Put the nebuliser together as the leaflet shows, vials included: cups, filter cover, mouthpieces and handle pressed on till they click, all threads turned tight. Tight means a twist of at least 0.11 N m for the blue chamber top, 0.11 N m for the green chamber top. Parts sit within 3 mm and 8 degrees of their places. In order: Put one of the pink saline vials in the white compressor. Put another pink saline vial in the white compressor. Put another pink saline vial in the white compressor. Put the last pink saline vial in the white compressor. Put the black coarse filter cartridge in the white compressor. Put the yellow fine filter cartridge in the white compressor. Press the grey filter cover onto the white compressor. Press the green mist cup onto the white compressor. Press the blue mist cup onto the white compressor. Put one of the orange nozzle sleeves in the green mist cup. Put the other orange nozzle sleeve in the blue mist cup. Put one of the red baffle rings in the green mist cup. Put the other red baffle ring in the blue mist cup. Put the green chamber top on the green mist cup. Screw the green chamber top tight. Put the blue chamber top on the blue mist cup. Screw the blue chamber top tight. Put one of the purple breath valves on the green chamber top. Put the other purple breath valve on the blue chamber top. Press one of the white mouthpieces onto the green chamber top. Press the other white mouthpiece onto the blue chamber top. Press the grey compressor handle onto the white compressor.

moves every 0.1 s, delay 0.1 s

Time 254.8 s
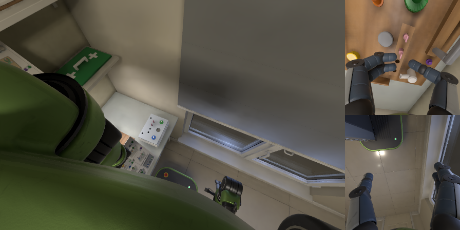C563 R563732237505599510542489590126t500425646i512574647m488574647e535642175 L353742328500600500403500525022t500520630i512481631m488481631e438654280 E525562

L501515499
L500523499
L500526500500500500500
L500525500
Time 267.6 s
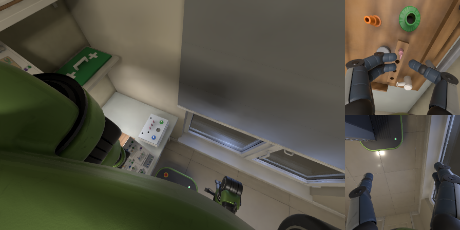C563 R563732237505599510542489590126t500425646i512574647m488574647e535642175 L348742318500600500403500525022t500520630i512481631m488481630e437654278 E525562

hold
hold
L501499500
L501499501
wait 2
L501499500
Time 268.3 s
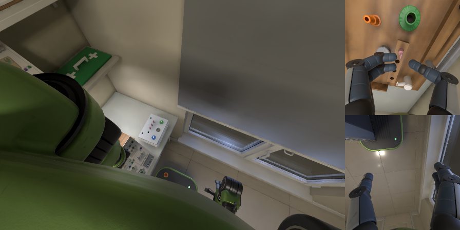C563 R563732237505599510542489590126t500425646i512574647m488574647e535642175 L348742319500600500403500525022t500520630i512481631m488481630e437654278 E525562

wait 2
L501507499
L501515499
L501523499
L501526499
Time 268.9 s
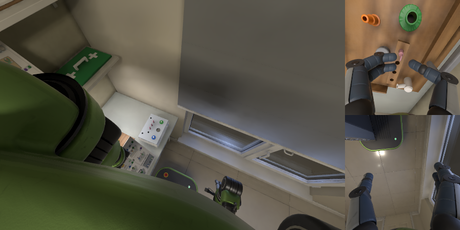C563 R563732237505599510542489590126t500425646i512574647m488574647e535642175 L348746319500600500403500525022t500520630i512481631m488481630e435654279 E525562

L500524499
L501520499
L501512500
L501506500
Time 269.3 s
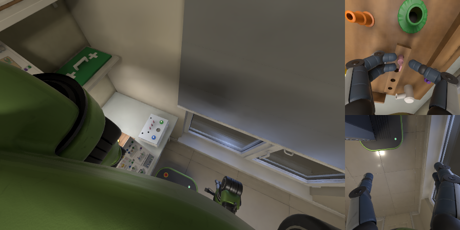C563 R563732237505599510542489590126t500425646i512574647m488574647e535642175 L348753318500600500403500525022t500520630i512481631m488481630e432653280 E525562

hold
Lt500495499i500504500m500504500
Li500505500m500505500
Lt500495500i500505500
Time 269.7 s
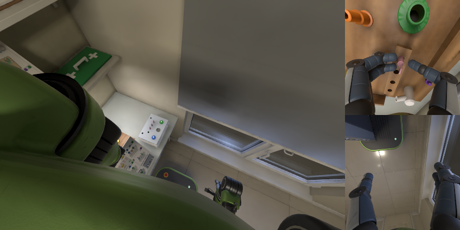C563 R563732237505599510542489590126t500425646i512574647m488574647e535642175 L348754319500600500403500525016t500517629i512484631m488484630e431653281 E525562

Lt500495500i500505500m500505500
Lt500495500i500505500m500505500
Lt500495500i500505500m500505500
Lt500495500i500505500m500505500
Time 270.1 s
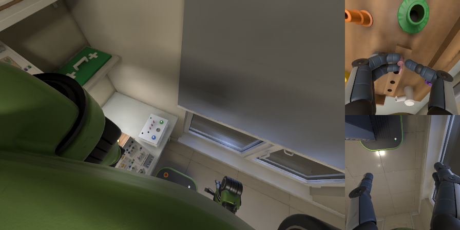C563 R563732237505599510542489590126t500425646i512574647m488574647e535642175 L348754319500600500403500525005t500512629i512489631m488489630e431653281 E525562

Lt500495500i500505500m500505500
Lt500501500i500500499m500505500
Lt500499499i500501499m500501499
Lt500498498i500502499
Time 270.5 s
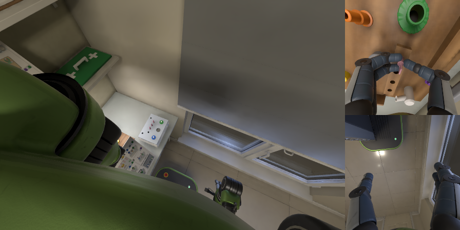C563 R563732237505599510542489590126t500425646i512574647m488574647e535642175 L348754319500600500403500525002t500511630i512491631m488493631e431653281 E525562

Li500502499
Lm500501499
hold
hold
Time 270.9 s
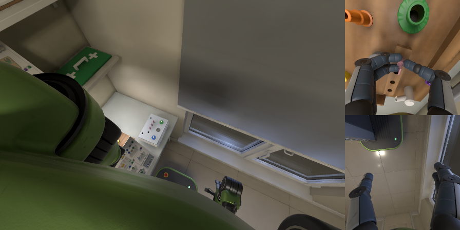C563 R563732237505599510542489590126t500425646i512574647m488574647e535642175 L348754319500600500403500525001t500510629i512491631m488492630e431653281 E525562

L501490499
L501481500
L503470503
L507464509
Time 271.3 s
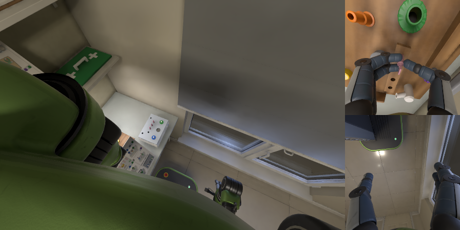C563 R563732237505599510542489590126t500425646i512574647m488574647e535642175 L349749319500600500403500525001t500510629i512491631m488492630e434654279 E525562

L516464524
L527470539
L538477553
L547483560
